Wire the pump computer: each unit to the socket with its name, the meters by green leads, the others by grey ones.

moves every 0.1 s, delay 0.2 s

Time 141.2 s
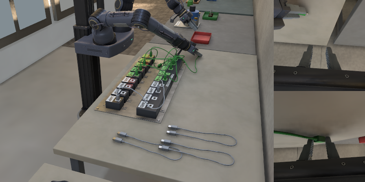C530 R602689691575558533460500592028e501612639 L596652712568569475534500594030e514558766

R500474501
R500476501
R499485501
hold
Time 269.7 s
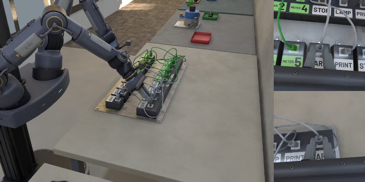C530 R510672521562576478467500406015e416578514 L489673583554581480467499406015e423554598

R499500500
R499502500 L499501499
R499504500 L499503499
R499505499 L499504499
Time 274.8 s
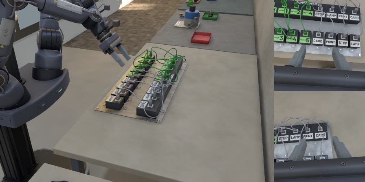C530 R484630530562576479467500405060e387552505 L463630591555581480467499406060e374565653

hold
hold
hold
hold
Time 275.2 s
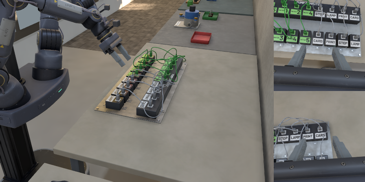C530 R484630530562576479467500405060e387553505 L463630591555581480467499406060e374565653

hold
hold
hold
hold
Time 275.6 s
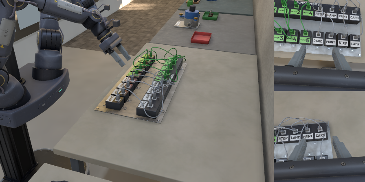C530 R484630529562576479467500405060e387553505 L463630591555581480467499406060e374565653

done
